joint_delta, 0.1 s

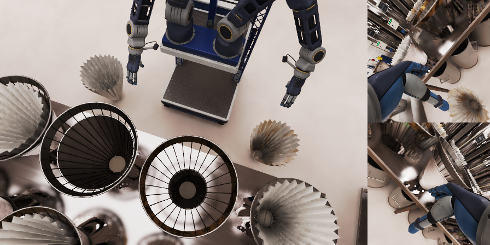R joints 0 6 -24 145 110 17 -129, 546 -224 993, 0 0 -100, 100 0 0, 81, tips 13 -10 103, 18 89 104, 3 90 105, -11 90 102. L joints 67 18 -5 127 63 42 -122, 425 464 994, 0 0 -100, -100 0 0, 81, tips 13 10 103, 18 -89 104, 3 -89 105, -11 -90 102. Torso joints 548. Camera 1039 190 1985, -32 -12 -94, -33 94 -1

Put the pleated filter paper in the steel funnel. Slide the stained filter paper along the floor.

R501500501499496499504500t500501500i500499500m500499500r500499500 L499500500500499500502500t500499500i500501500m500501500r500501500
